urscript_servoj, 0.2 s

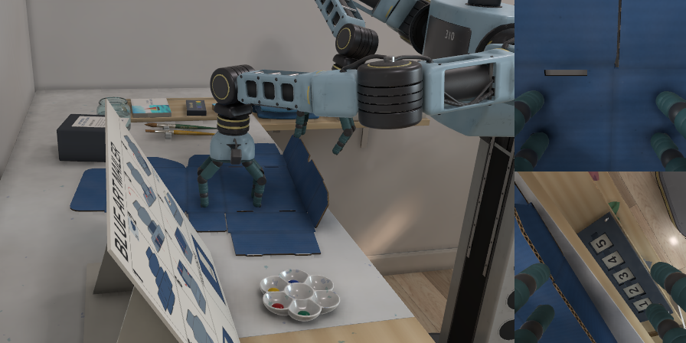R joints 119 28 -117 137 -96 68 134, 333 -70 78, 27 -2 -96, -86 45 -24, 75, tips 19 -45 131, 19 46 131, -19 45 131, -19 -46 131. L joints 85 23 -95 74 -93 82 52, 539 98 16, 1 0 -100, 100 0 1, 84, tips 19 50 131, 19 -50 131, -19 -50 130, -19 50 131. Torso joints 639. Base. Camera 623 1107 486, -12 -92 -38, -99 11 5
servoj([2.0846, 0.4841, -2.0389, 2.3870, -1.6704, 1.1880, 2.3330]) # right
rq_move(84) # right
set_thumb([0.019, -0.045, 0.131]) # right
set_index([0.019, 0.046, 0.131]) # right
set_middle([-0.019, 0.045, 0.131]) # right
set_ring([-0.019, -0.046, 0.131]) # right
servoj([1.4813, 0.4000, -1.6636, 1.2992, -1.6214, 1.4246, 0.9034]) # left
rq_move(64) # left
set_thumb([0.019, 0.050, 0.131]) # left
set_index([0.019, -0.050, 0.131]) # left
set_middle([-0.019, -0.050, 0.130]) # left
set_ring([-0.019, 0.050, 0.131]) # left
set_torso([0.639])
set_base([0.000, 0.000, 0.0000])

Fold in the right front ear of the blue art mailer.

servoj([2.0943, 0.7221, -2.1278, 2.4187, -1.5951, 1.1645, 2.3708]) # right
rq_move(83) # right
set_middle([-0.019, 0.045, 0.132]) # right
servoj([1.4560, 0.3928, -1.6740, 1.2799, -1.6270, 1.4007, 0.8991]) # left
rq_move(53) # left
set_thumb([0.018, 0.049, 0.132]) # left
set_index([0.019, -0.056, 0.130]) # left
set_middle([-0.019, -0.045, 0.131]) # left
set_ring([-0.019, 0.048, 0.132]) # left
set_torso([0.637])
set_base([0.000, 0.000, 0.0001])
